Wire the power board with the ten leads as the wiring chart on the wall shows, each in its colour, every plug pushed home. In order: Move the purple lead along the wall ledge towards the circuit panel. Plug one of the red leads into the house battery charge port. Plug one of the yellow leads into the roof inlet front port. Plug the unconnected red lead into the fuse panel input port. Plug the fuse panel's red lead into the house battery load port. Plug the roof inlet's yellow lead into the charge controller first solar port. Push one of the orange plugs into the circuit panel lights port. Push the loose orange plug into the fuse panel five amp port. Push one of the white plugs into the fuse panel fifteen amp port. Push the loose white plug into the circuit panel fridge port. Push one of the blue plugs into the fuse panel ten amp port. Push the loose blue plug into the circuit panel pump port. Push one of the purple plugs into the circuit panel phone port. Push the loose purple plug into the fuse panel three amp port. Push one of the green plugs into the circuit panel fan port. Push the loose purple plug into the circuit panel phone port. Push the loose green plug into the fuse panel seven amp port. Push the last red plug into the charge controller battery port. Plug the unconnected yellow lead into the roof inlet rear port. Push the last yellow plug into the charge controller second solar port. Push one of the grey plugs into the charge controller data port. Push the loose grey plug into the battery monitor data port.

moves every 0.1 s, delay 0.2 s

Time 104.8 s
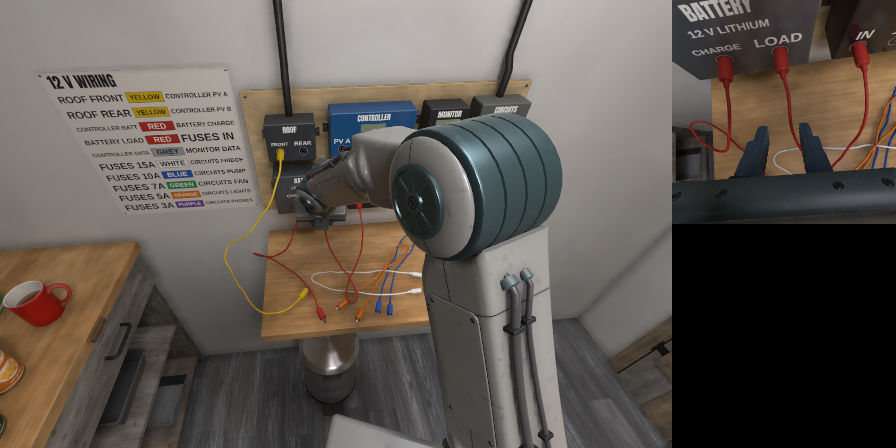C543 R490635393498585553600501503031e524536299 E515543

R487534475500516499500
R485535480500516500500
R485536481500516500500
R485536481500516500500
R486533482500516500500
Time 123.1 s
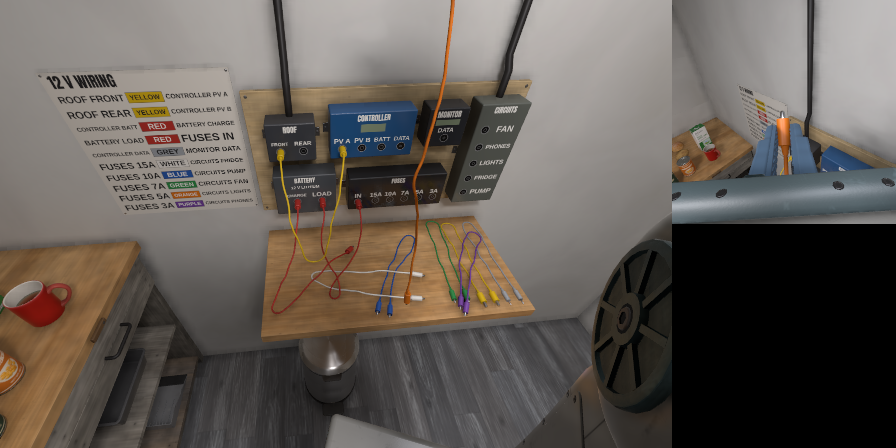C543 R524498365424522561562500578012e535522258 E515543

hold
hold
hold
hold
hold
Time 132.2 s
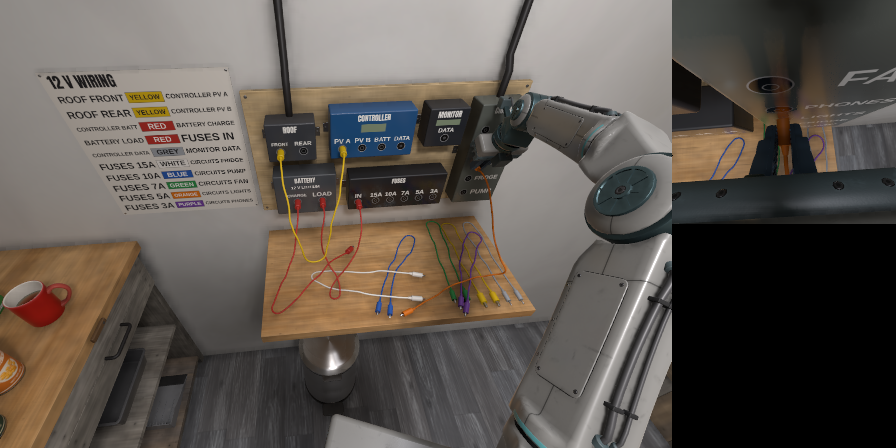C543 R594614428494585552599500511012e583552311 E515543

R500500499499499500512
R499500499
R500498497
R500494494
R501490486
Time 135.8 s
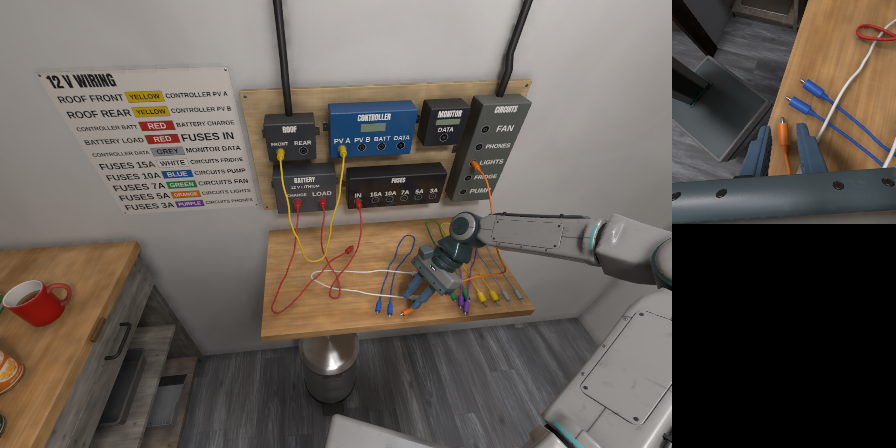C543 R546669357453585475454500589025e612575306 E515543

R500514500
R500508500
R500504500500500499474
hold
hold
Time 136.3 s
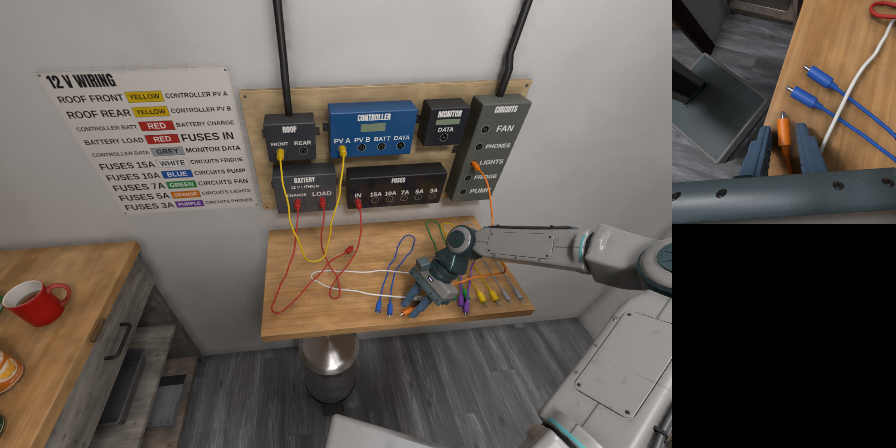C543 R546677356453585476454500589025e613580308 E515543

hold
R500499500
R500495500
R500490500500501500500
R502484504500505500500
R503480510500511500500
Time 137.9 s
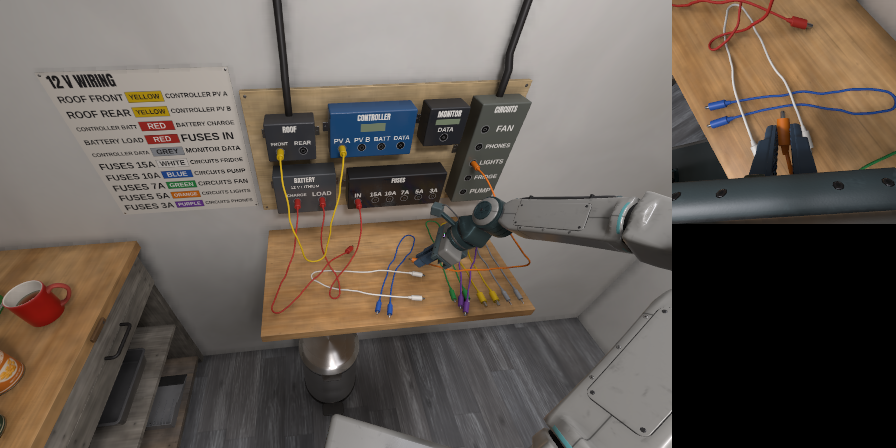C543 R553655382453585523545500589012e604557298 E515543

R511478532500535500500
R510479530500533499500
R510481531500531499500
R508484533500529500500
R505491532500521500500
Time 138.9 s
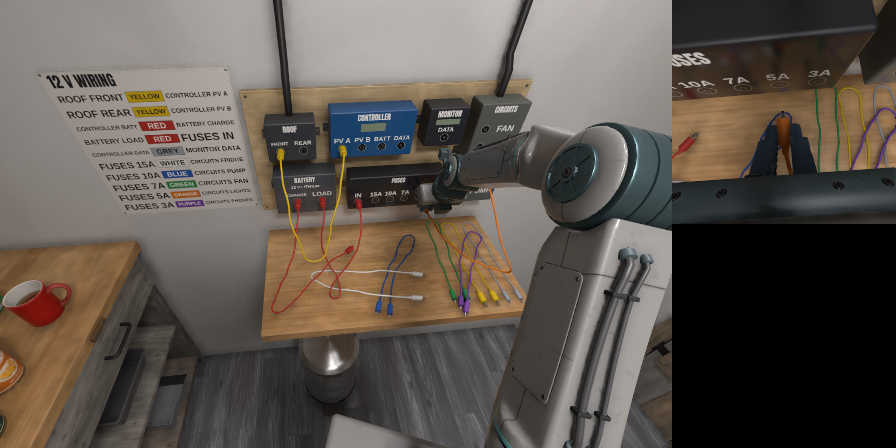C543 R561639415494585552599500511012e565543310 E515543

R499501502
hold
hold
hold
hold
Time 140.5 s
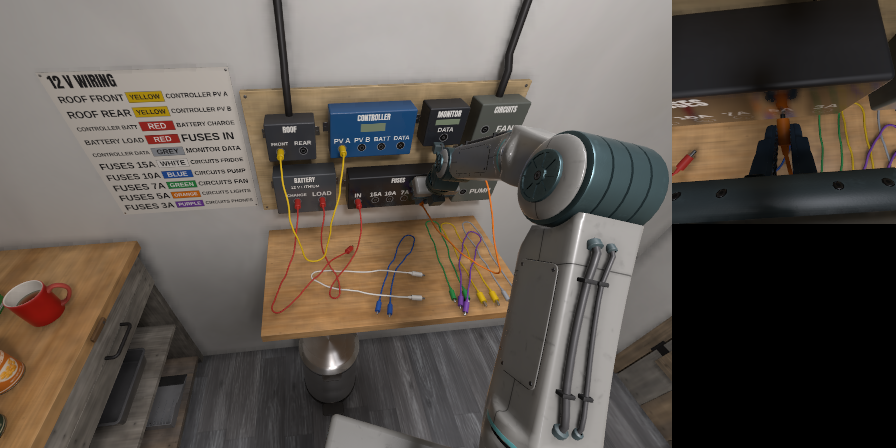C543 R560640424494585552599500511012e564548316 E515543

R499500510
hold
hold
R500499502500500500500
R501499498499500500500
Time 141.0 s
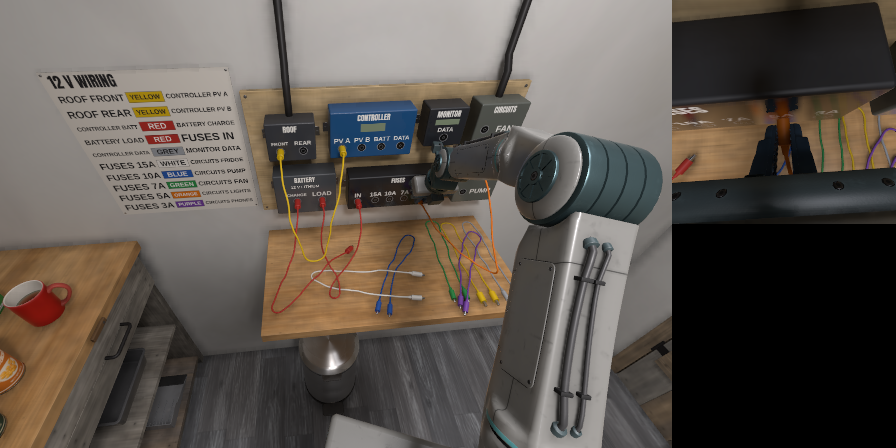C543 R560640425494584553599500511012e563548317 E515543

R501499497
R500499497
hold
hold
R500500499499500500513
hold
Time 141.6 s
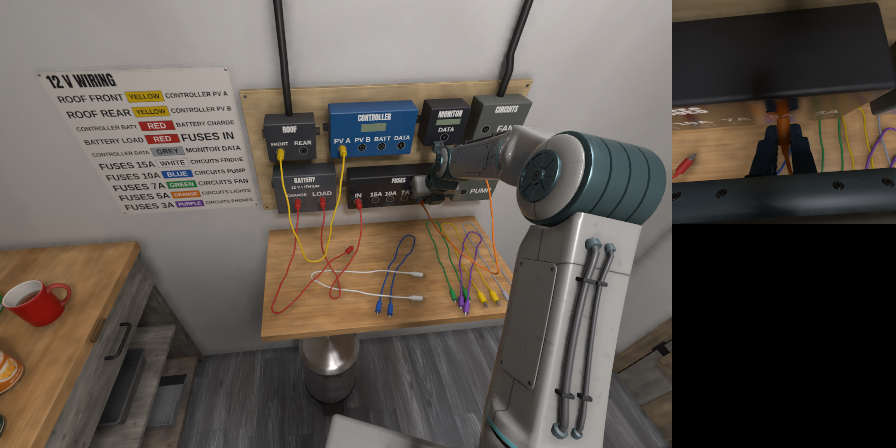C543 R560640424494585553599500511012e563548316 E515543

R500498497500500500500
R500494494
R501489486
R503486477
R504487468499501500500
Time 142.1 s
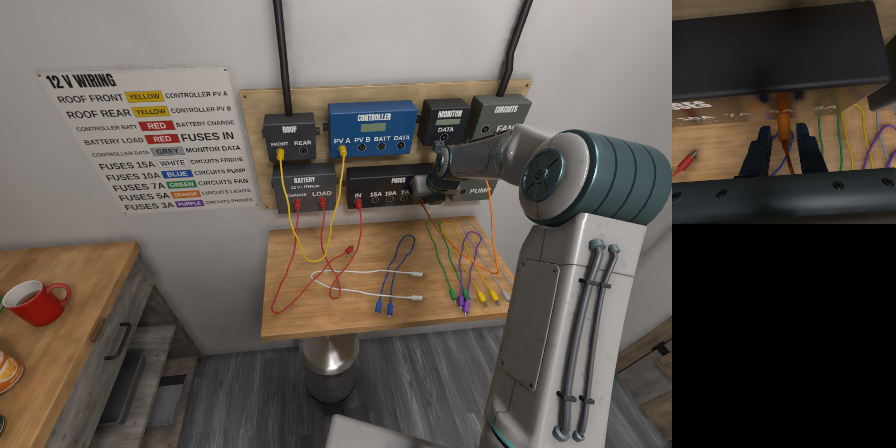C543 R560638423494585553599500511025e563547315 E515543

R504491463498503500503
R504499463495510500500
R505507465492517501500
R504514470489523501500
R504517474487528502500
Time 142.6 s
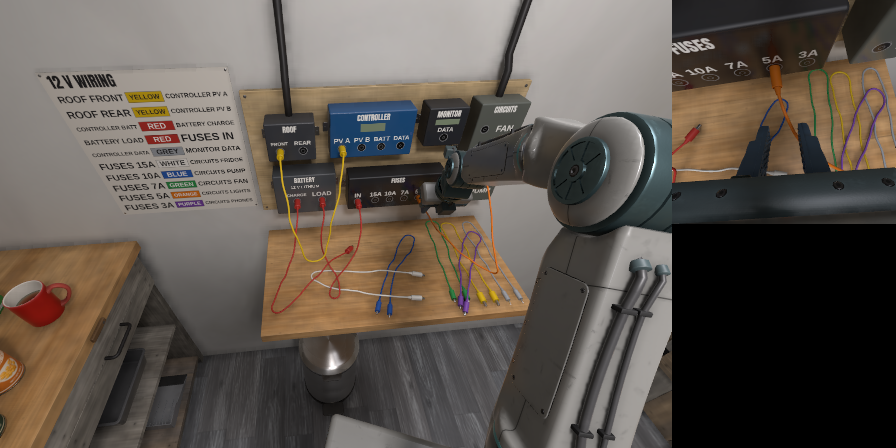C543 R562634405499587549600500501028e560537303 E515543

R503518479487530503500
R503518482487531505500
R503519484487531506500
R503519485488531508500
R502518485489531509500
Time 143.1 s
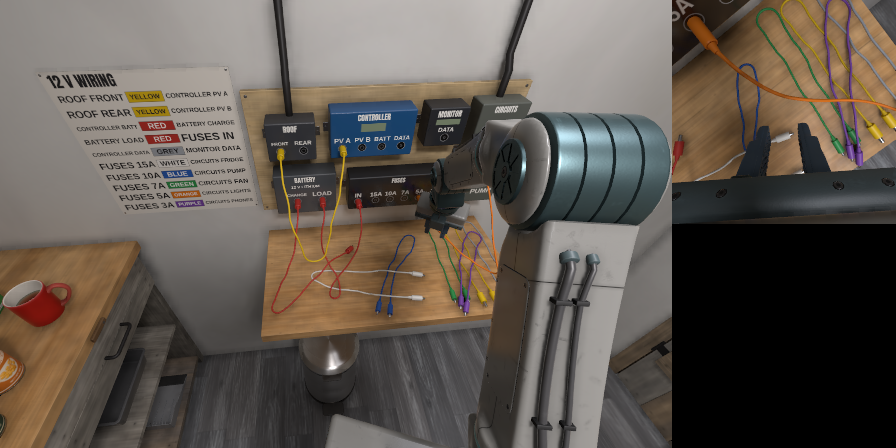C543 R565643393513596524587501450028e548537305 E515543

R502518484490531510500
R502518485492531511500
R502518485494531512500
R502517485495530513500e517505506
R502518485496530513500
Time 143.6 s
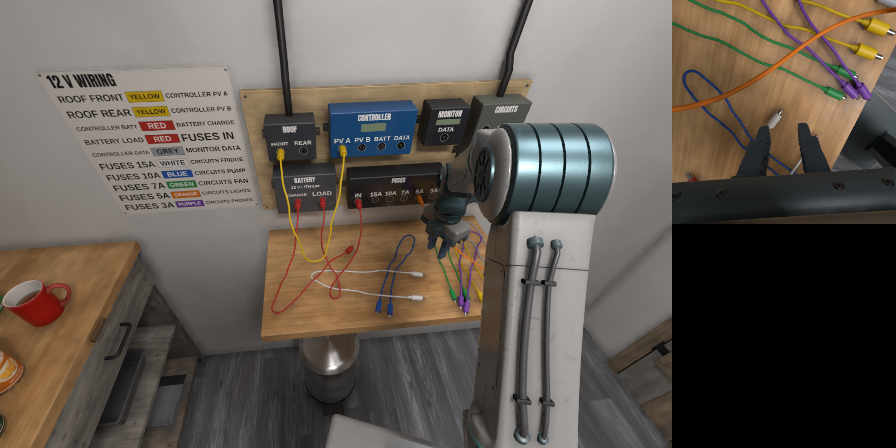C543 R565653384502600501544500410028e548543313 E515543

R502518487498530514500
R500517490500530514500
R500514498501526512500
R499512507501520509500
R498510515500512505500
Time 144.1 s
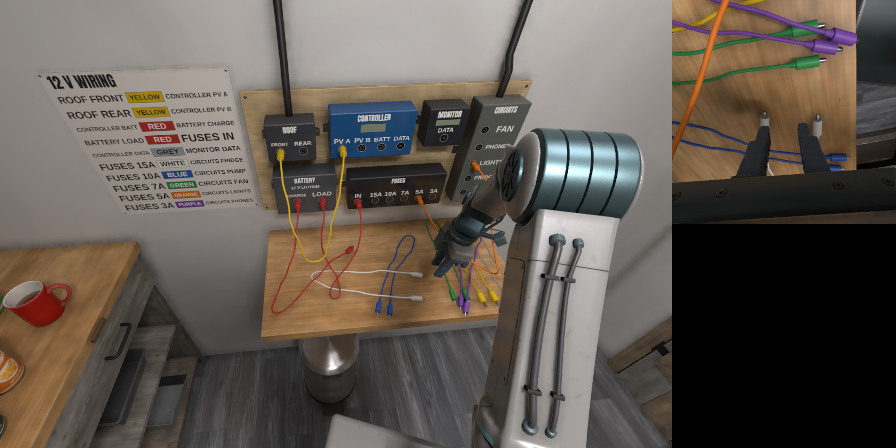C543 R566663378478597503489501401028e557546315 E515543

R497509519500506503500
R498507515
R499507508
hold
hold
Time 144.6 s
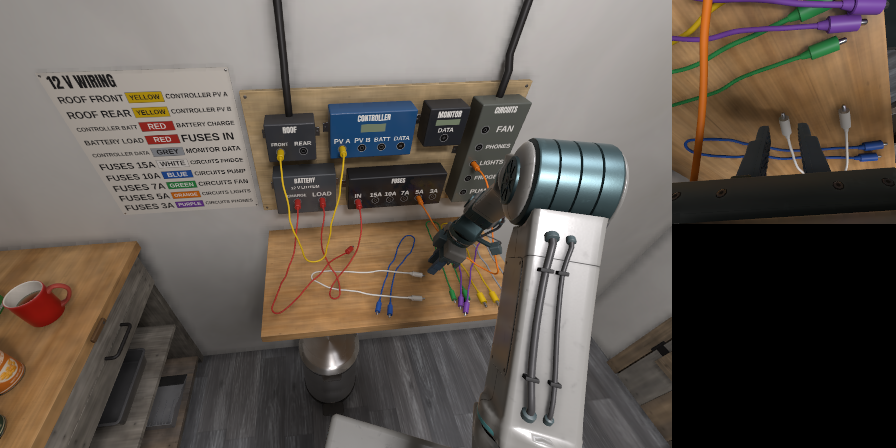C543 R565668385471595507474499404028e561551320 E515543

hold
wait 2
R495502501501498500497
R490505501501497501500
R485509502500495503500
R484513503500495503500
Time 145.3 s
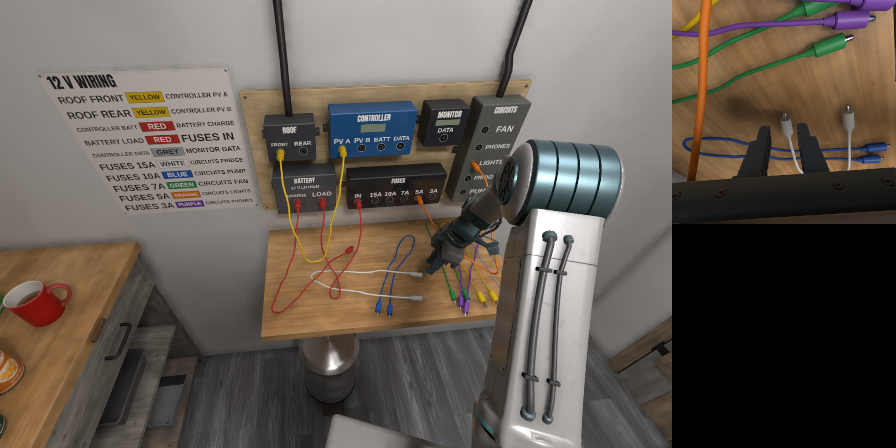C543 R563669386471595508476500403025e561552321 E515543

R488516502501496502500
R494516501
R498514500
R500511500
R500506500
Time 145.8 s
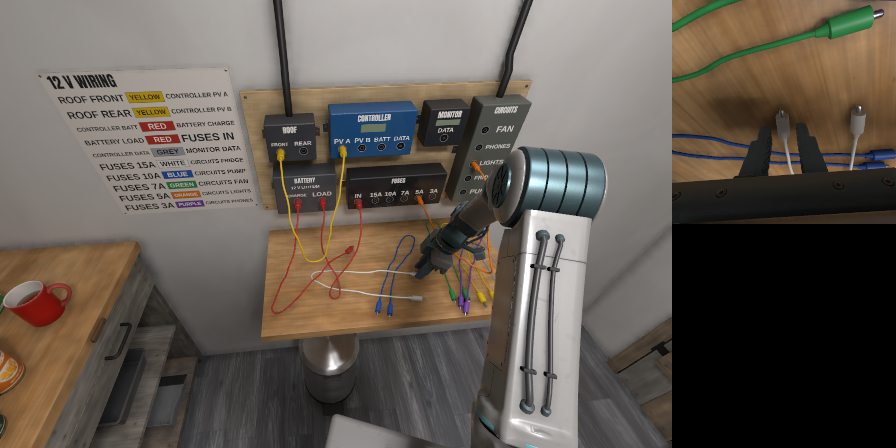C543 R558676387467594506482500402025e561556325 E515543

R500502500500500500487
hold
hold
R500500500500500500497
hold
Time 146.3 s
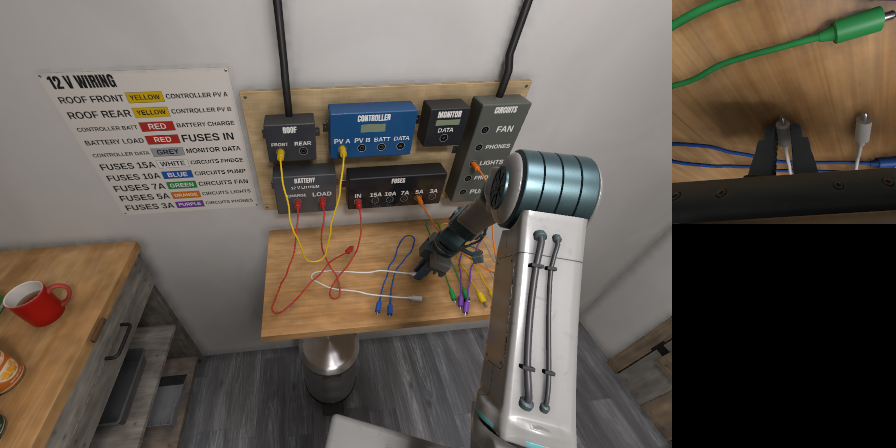C543 R558679387467594506482500402013e562558326 E515543

R500500500500500500496
R500500499500500500509
R500496499500498500500
R499492500500495500500
R496488500500488497500
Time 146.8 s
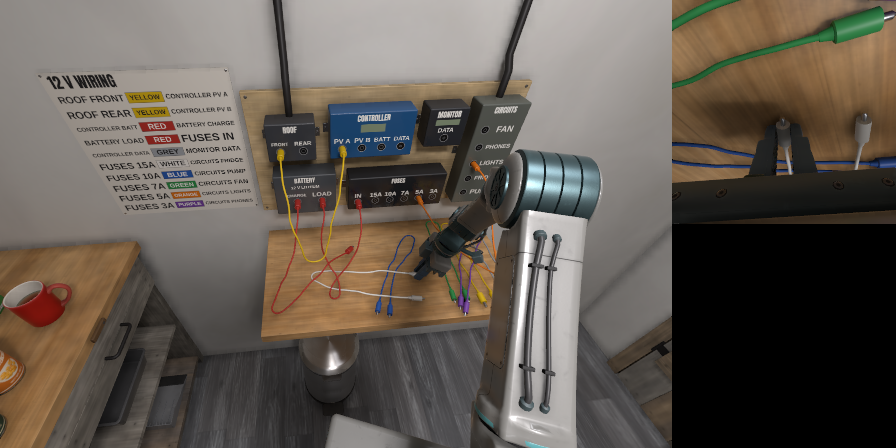C543 R557679386467594506482500402013e562558326 E515543

R494488499500480494500
R491491499501468489500
R490496499503459485500
R489499500505456484500
R489501500508457484500
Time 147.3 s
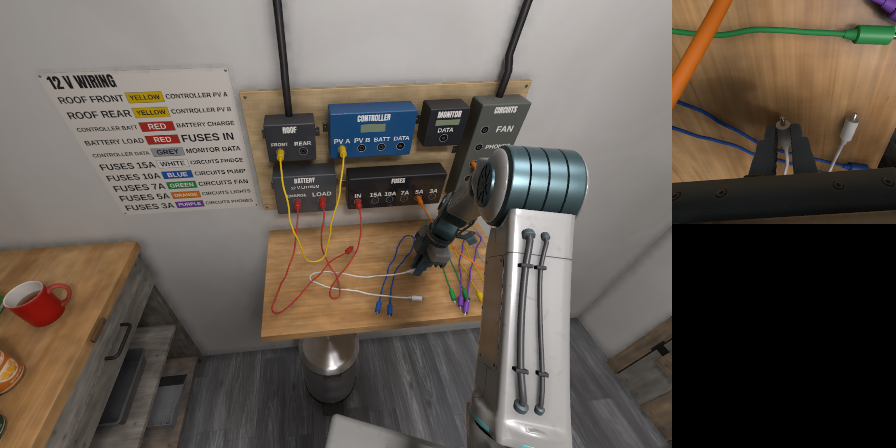C543 R555673386478597497521501402013e557556326 E515543

R493504501512464482500
R497506504517473480500
R500507505519485480500
R502507505519494482500
R503508505519499484500
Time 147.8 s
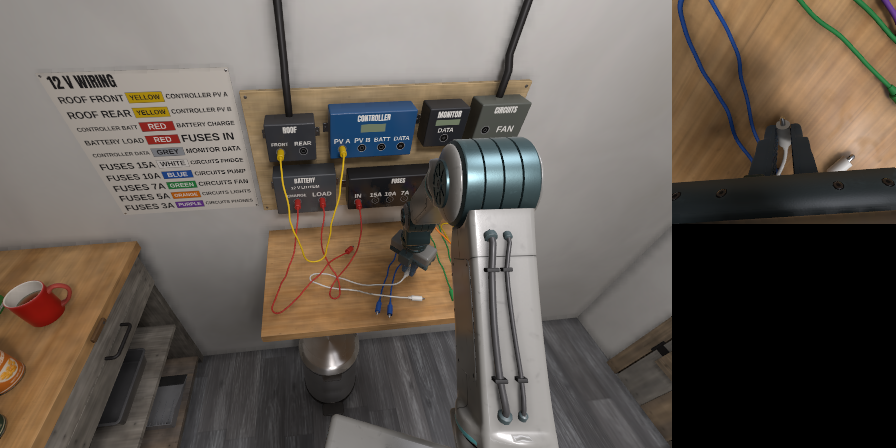C543 R551675387511599513576500435013e541552323 E515543

R504506505518500486500
R504503505516500488510
R503500503511501492504
R502500502505501496500
hold
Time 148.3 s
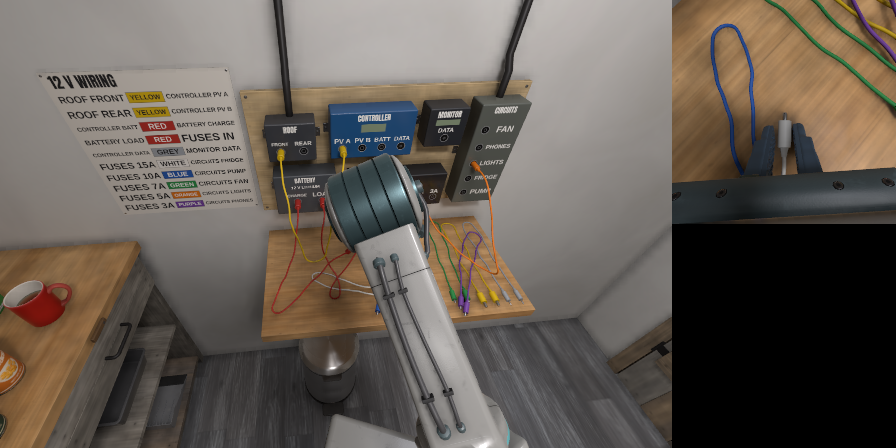C543 R553678390533584542579500438023e510557319 E515543

R501500500501501499482
R500499500
R500498500500500500500
R503492502
R504485503
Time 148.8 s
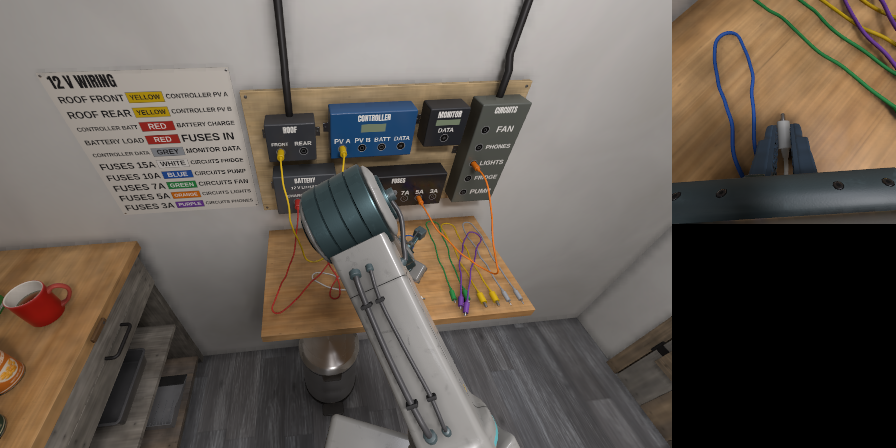C543 R553678390536582544578500437012e503560318 E515543

R503484503
R502488503
R501493502
hold
hold
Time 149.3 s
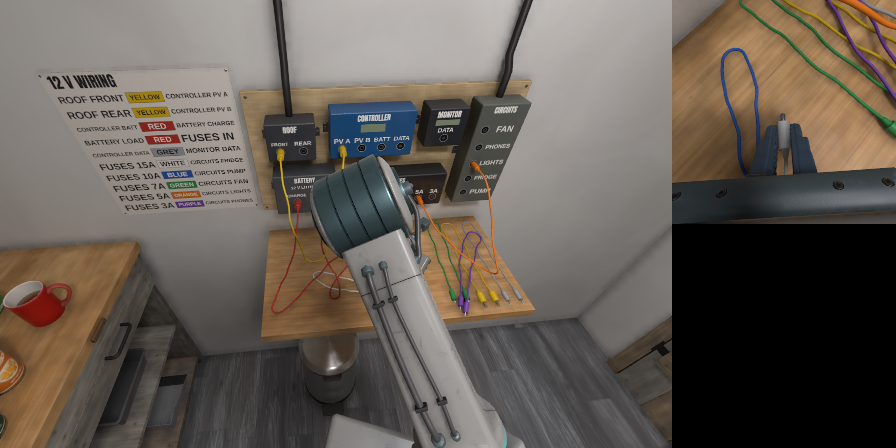C543 R554672392535583544578500438012e506556316 E515543

hold
R497495502500497500500
R492488504500492500500
R486478508500486500500
R480471511500481500500
R476466513500477501500
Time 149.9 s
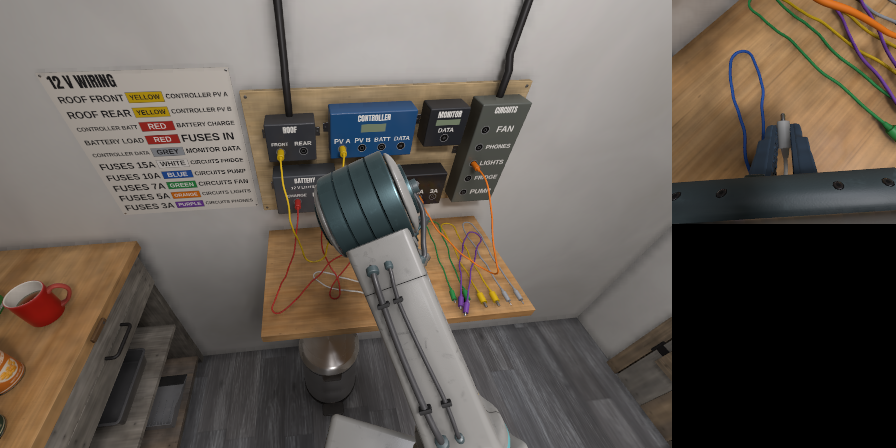C543 R553669392533582546581500442012e508553314 E515543

R474463513500476501500
R474462514500475500500
R474463514500475500500
R477466515500478501500
R480472516500481501500
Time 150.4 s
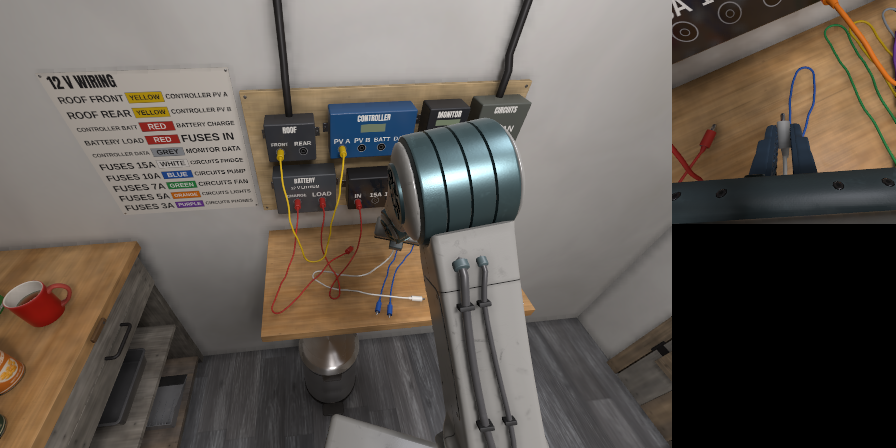C543 R540651399512583555598500479012e527539306 E515543

R484482520500486501500
R489493523500491500500
R493501523e513512517
R496504520e507512516
R499503514500500501500e502508511
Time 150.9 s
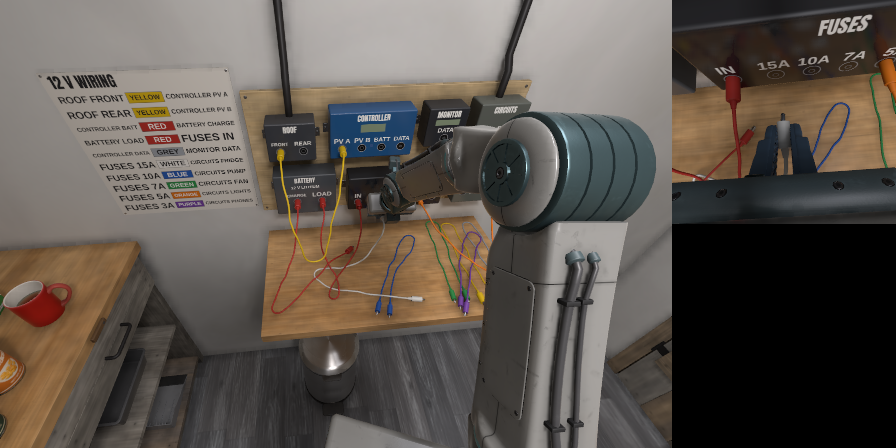C543 R530639409495583556600500510012e546538307 E515543

R499501508e500504505
hold
hold
hold
R500500503501499500500
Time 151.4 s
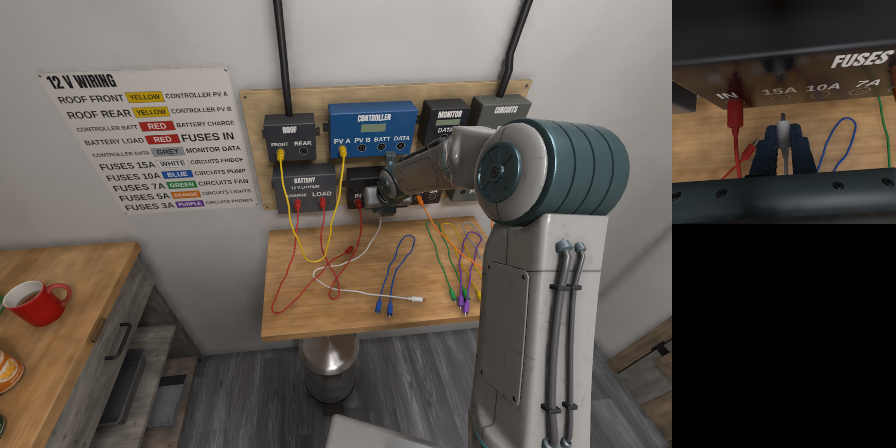C543 R529640415494583556599500511012e548542312 E515543

R500500506502499500500
R499500509502499500500
R498500509
R499500508
R500500507
R500500507
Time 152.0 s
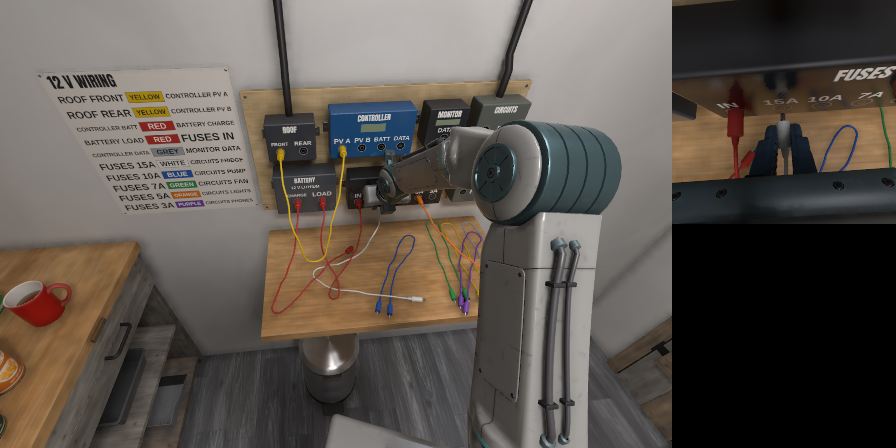C543 R528640419493581558599500512012e548543314 E515543

R499499508501500500500
R499499509
R499499509502500500500
R499499510503500501500
R499499511
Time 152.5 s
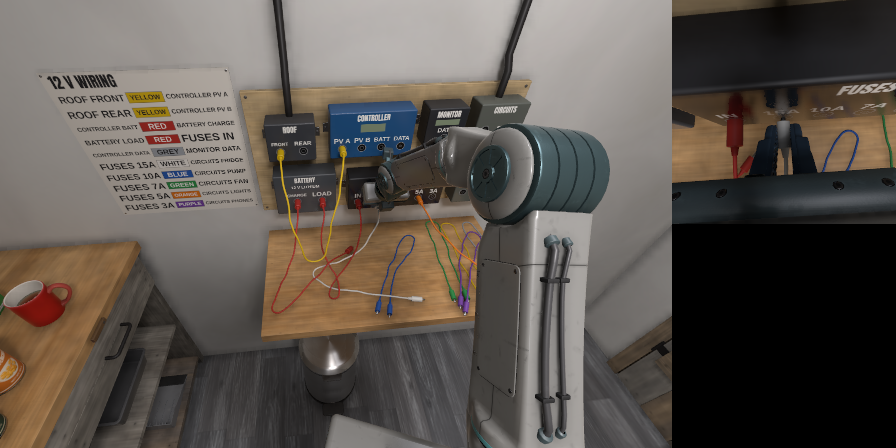C543 R528640421493582557599500512012e548545316 E515543

hold
R499499507503500500500
hold
hold
R500499502501500500500
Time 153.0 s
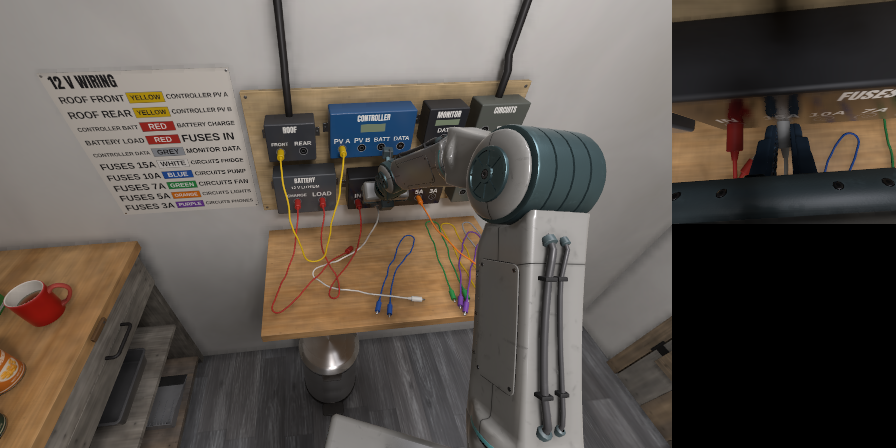C543 R528640423493581558599500512012e548545317 E515543

R500499498499500500500
R500499497
hold
hold
R500500499500500500512
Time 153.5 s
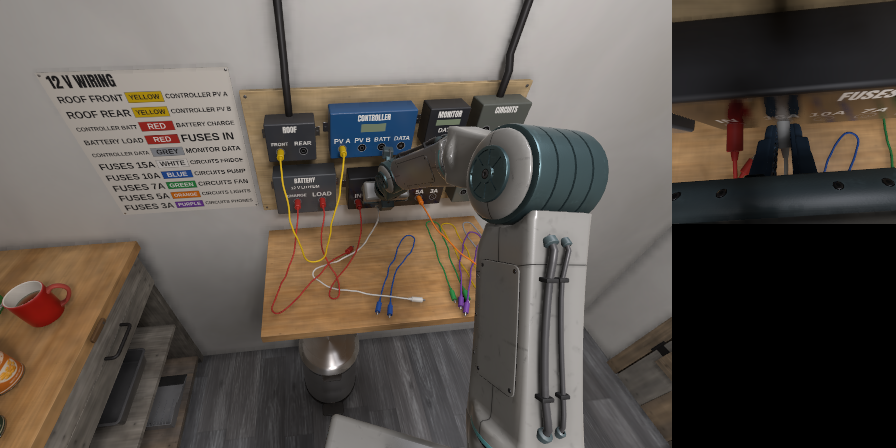C543 R528640421493582557599500512012e548545315 E515543

hold
R500497498
R501495494
R502490485
R504488476500501500504
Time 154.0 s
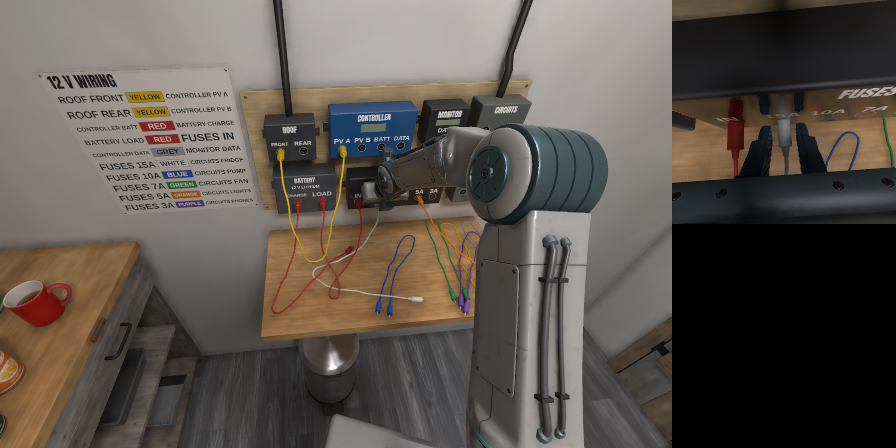C543 R528640421493582558599500512024e548545315 E515543

R507492469499508500500
R510501465498515500500
R512511466497524500500e466489482
R516519467496531500500e461496489
R519524468497536501500e456502495
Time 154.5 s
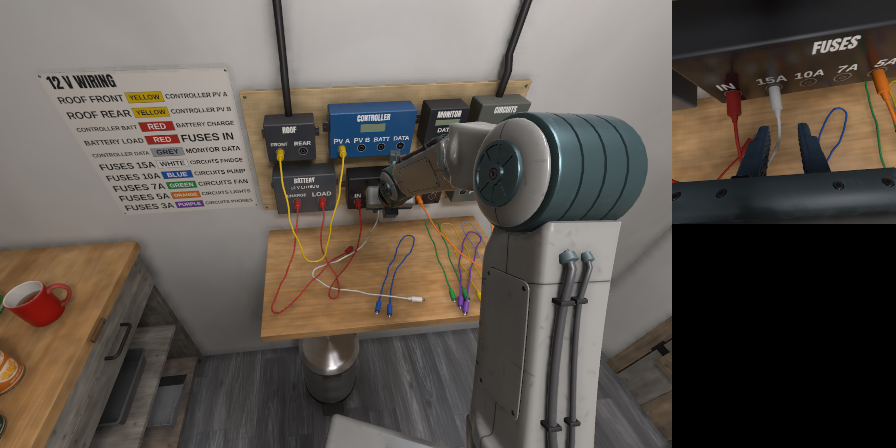C543 R531637408499582557600500501028e543537305 E515543

R520526466497539501500
R521527465497541501500
R521527465497542502500
R521528464497541502500
R520528464497540502500
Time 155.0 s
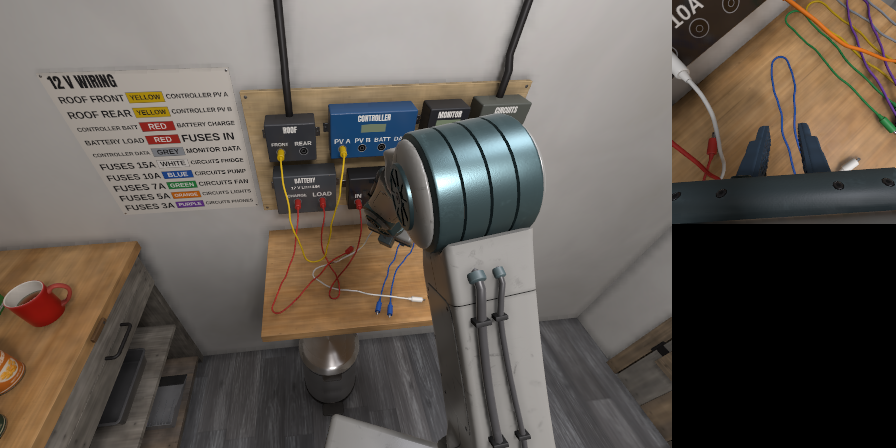C543 R541649390531585542580501440028e522538302 E515543

R519527465498539503500
R517524468499536503500
R514518475499528502500
R509513483499519502500
R504507491499510501500
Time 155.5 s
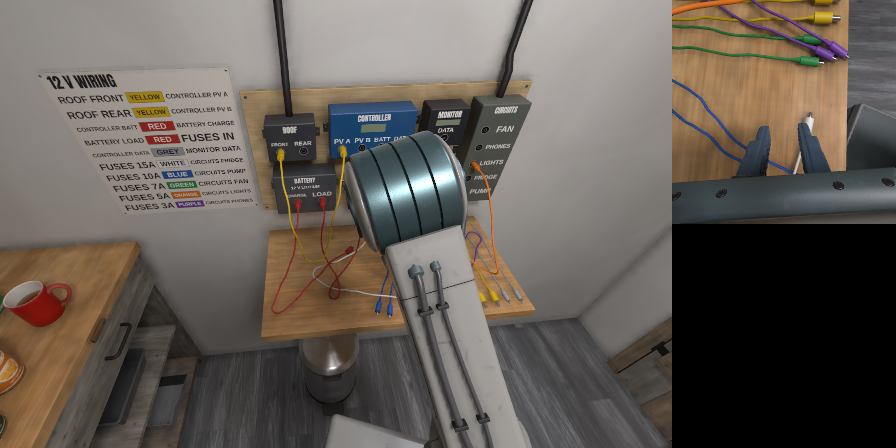C543 R552663372546588509519501402028e514545309 E515543

hold
hold
R500506500500495498500
R500514499501490497500
R500519498501488496500
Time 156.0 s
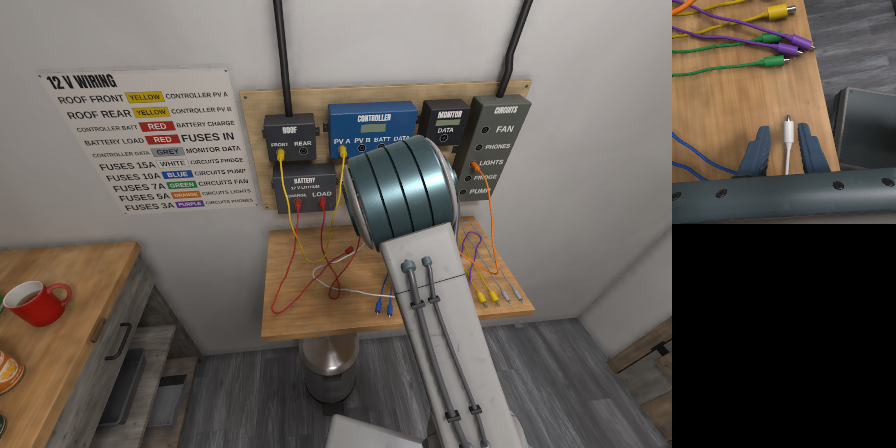C543 R554667367545589500501500400028e514547311 E515543

R500521498501489496500
R500519499501493497500
R500514500
R500508499
R500504500500500500471
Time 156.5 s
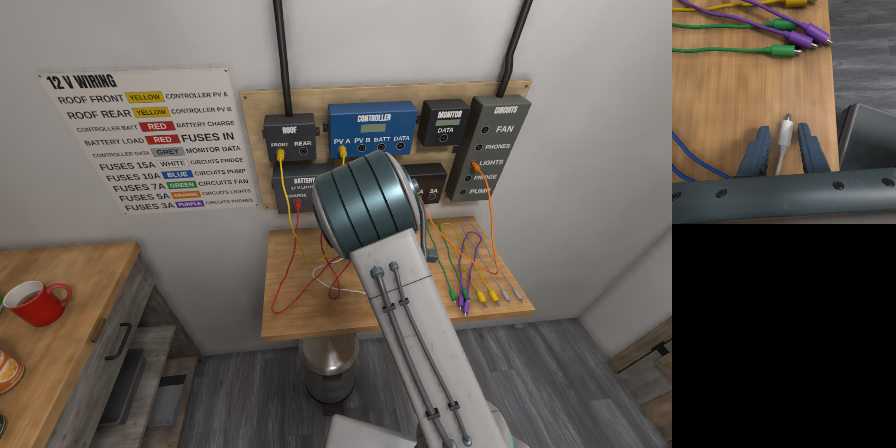C543 R554676366550586510518501402028e506553313 E515543

hold
hold
hold
R500499500
R500495500
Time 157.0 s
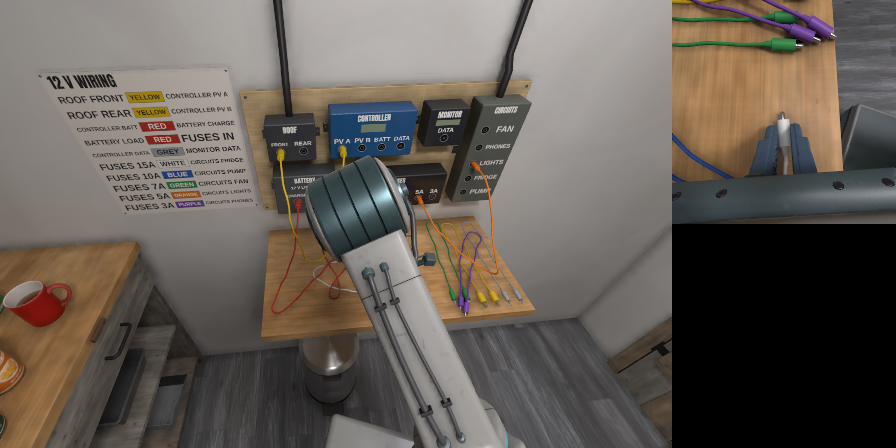C543 R554678366550586510518501402012e505555315 E515543

R502489500499499500500
R506480502496495499500e517485494
R512473505492489498500
R520469510488482496500
R525468512485476493500
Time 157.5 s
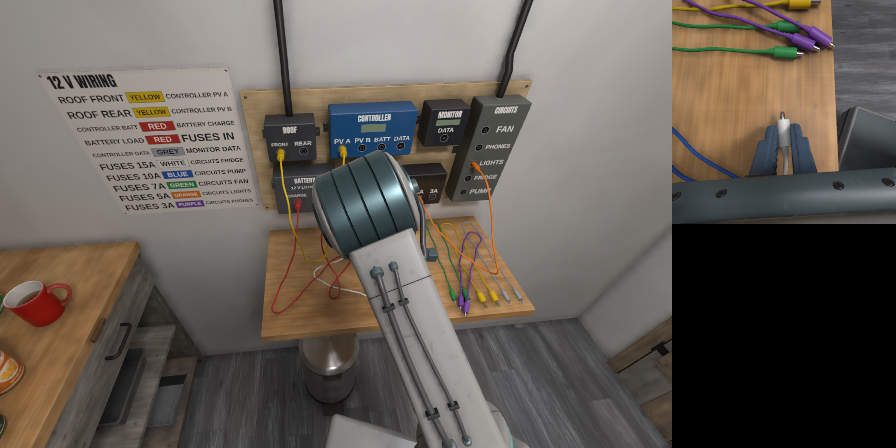C543 R555673367550586509521498402012e508552313 E515543

R527469513484474491500
R528470512484474490500
R529469511485473488500
R529468511486472486500
R529467510488471484500
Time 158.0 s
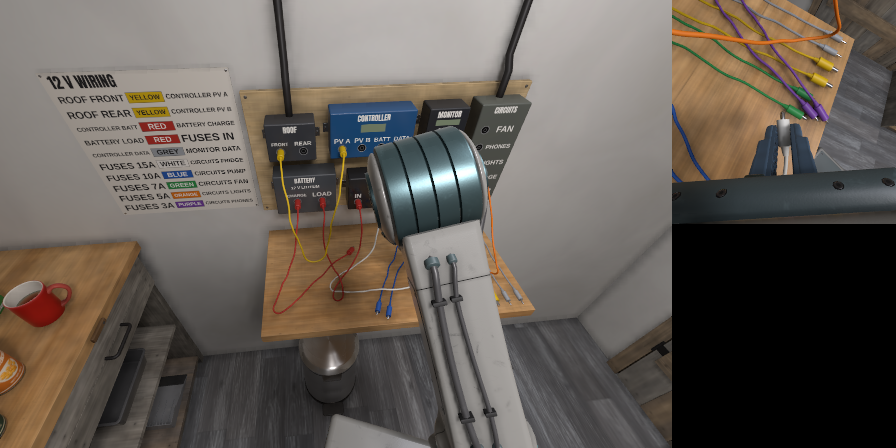C543 R567657373557581509557469423012e521544310 E515543

R530468510489471482500
R529468511491471481500
R529467514493472481500
R527469517496473481500
R525471521498474482500
